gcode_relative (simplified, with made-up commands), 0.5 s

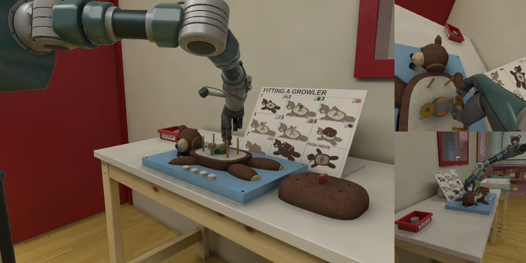R 532 -372 69, -2 0 -100, 85 53 -2, 34, tips 15 22 124, 24 71 125, 6 71 125, -10 40 66, -21 39 60. Base. Camera -390 -808 308, 84 51 -20, 51 -86 -2

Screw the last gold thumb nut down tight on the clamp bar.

G91 G1 X0.7 Y-0.3 Z0.0 A0.7 B0.0 C47.1 S35.0
